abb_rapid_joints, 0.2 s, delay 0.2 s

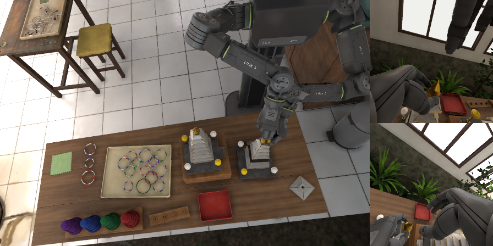R joints 129 26 -121 104 83 -71 94, 551 -105 1228, 0 0 -100, 95 -32 0, 34, tips 13 16 105, 20 62 105, 5 63 106, -8 33 56, -18 33 50. L joints 61 18 -76 108 9 -70 132, 547 -103 1121, 34 -75 -57, -91 -41 0, 7, tips 12 -29 102, 12 -59 104, 6 -38 52, -8 -35 47, -18 -35 43. Torso joints 846. Base. Camera 896 -281 2073, -41 -14 -90, -3 99 -14
T_ROB_R: MoveAbsJ [129.3,26.4,-121.2,103.9,83.2,-71.4,93.5], vmax, fine, tool0;
T_ROB_R: g_MoveTo 34.0;
T_ROB_R: Set_thumb [12.8,15.9,104.6];
T_ROB_R: Set_index [19.8,62.2,105.4];
T_ROB_R: Set_middle [5.5,62.8,105.6];
T_ROB_R: Set_ring [-8.3,33.4,55.6];
T_ROB_R: Set_little [-17.9,32.9,50.1];
T_ROB_L: MoveAbsJ [61.2,18.3,-76.2,107.9,9.5,-70.2,132.4], vmax, fine, tool0;
T_ROB_L: g_MoveTo 6.6;
T_ROB_L: Set_thumb [11.9,-29.1,102.2];
T_ROB_L: Set_index [12.2,-58.7,104.4];
T_ROB_L: Set_middle [5.7,-37.8,52.3];
T_ROB_L: Set_ring [-8.1,-35.5,46.7];
T_ROB_L: Set_little [-18.2,-34.8,43.1];
Set_torso [845.7];
Set_base [0.0,0.0,0.0];

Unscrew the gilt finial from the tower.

T_ROB_R: MoveAbsJ [129.3,26.3,-121.2,103.8,83.2,-71.4,93.5], vmax, fine, tool0;
T_ROB_R: Set_thumb [13.0,15.8,104.6];
T_ROB_R: Set_index [19.8,62.1,105.7];
T_ROB_R: Set_middle [5.4,63.0,105.6];
T_ROB_R: Set_ring [-8.3,33.4,55.7];
T_ROB_R: Set_little [-17.7,32.9,50.7];
T_ROB_L: MoveAbsJ [61.3,18.6,-76.1,107.7,9.8,-69.7,132.0], vmax, fine, tool0;
T_ROB_L: g_MoveTo 0.0;
T_ROB_L: Set_thumb [14.0,-40.1,98.1];
T_ROB_L: Set_index [14.2,-42.8,100.4];
T_ROB_L: Set_ring [-8.2,-35.6,46.4];
T_ROB_L: Set_little [-17.7,-34.0,43.7];
Set_base [0.0,0.1,0.0];
